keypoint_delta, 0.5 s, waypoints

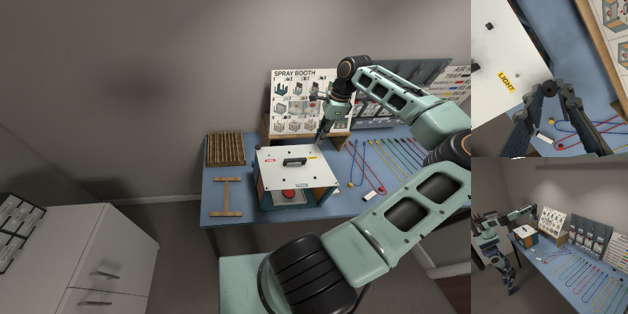R 359 491 545, 0 100 0, 19 0 98, 24. Base. Head -5 49. Camera 728, 0 75 66, 100 0 0

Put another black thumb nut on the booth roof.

R500516500504501524495500478 B500500500 E501499
